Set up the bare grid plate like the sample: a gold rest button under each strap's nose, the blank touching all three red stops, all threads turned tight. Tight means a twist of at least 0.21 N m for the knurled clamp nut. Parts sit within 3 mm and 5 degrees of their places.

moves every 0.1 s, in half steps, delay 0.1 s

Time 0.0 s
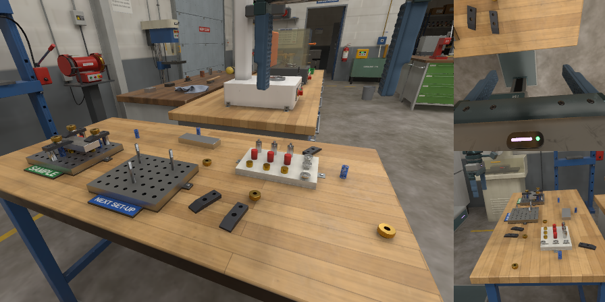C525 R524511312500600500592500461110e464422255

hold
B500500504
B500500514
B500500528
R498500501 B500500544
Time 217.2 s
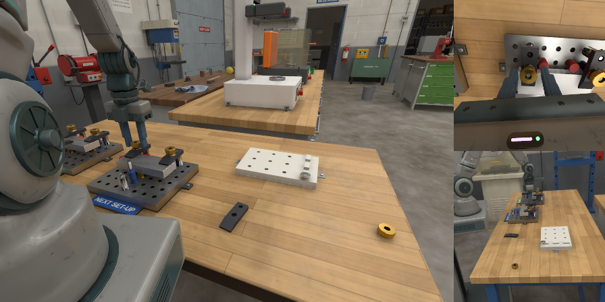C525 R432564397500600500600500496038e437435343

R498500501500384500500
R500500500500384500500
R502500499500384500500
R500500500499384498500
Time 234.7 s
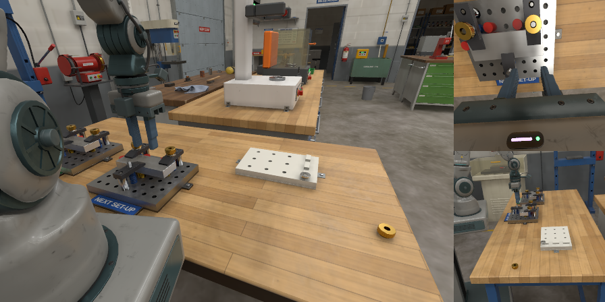C525 R457552370500600500592500462037e445424318

R636502502
R636508502
R636508504e542520548
R636512502e547526551
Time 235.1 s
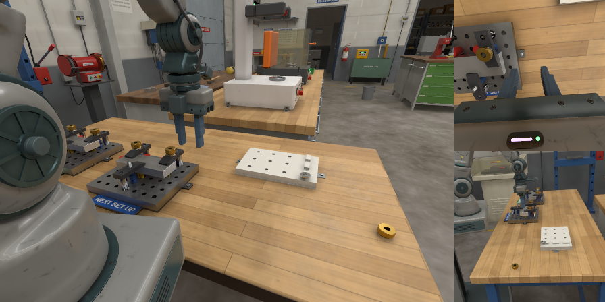C525 R484553371500600500592500462037e454427326

R636514502
R636518502
R636520502
R634524503
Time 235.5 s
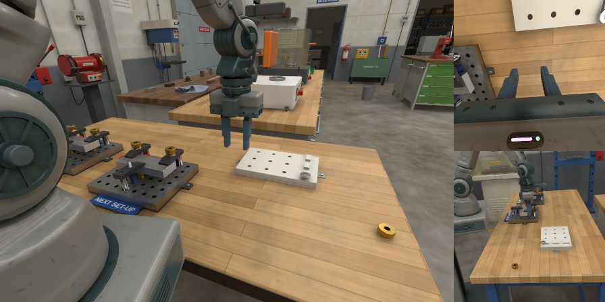C525 R511556372500600500592500462037e466433336

R632530504
R627538503
R618548502
R597554502
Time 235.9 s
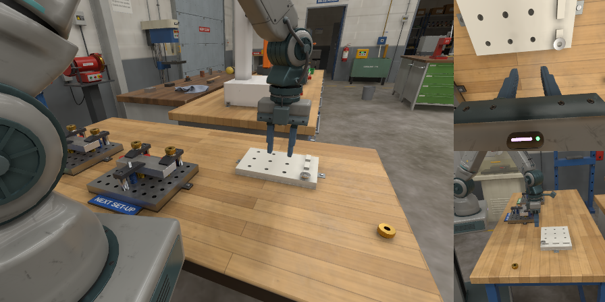C525 R537563373499600500592501462037e483444343

R563554502
R531542503
R510522503
hold
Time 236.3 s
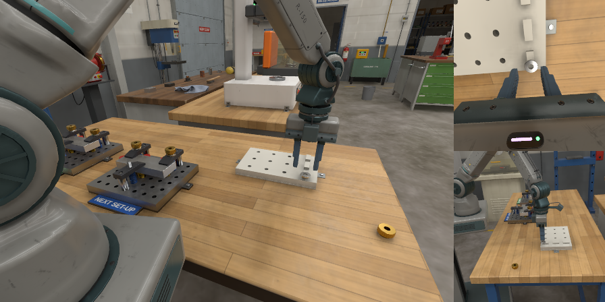C525 R549572373499600500592501462037e492452346

hold
R500498500
hold
hold
R501506497
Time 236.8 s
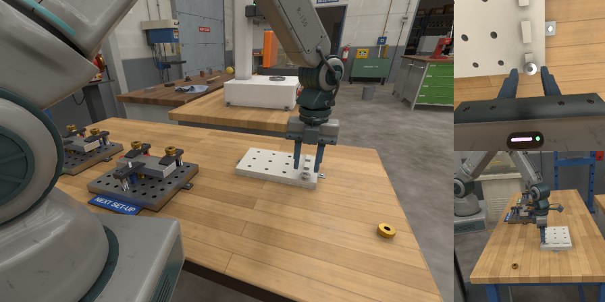C525 R549572373500600500592500462037e491452346

R501512497
R501522497
R500526500
R500520500
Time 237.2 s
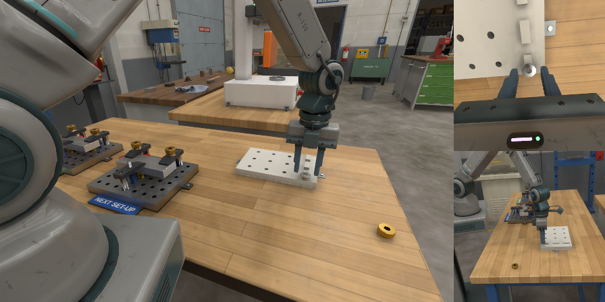C525 R549576373500600500592500462037e493454347

hold
hold
R500500500500500500463
hold
